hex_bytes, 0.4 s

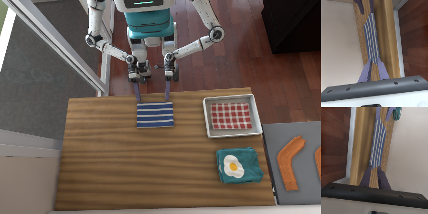R -218 1065 392, 14 38 -92, 1 -93 -38, 22. L -31 1063 397, -10 38 -92, -1 93 38, 22. Base. Camera 1899, -7 95 30, 100 7 0

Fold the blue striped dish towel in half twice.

87685969790D804757F058327B76896F87C187DF05800800800
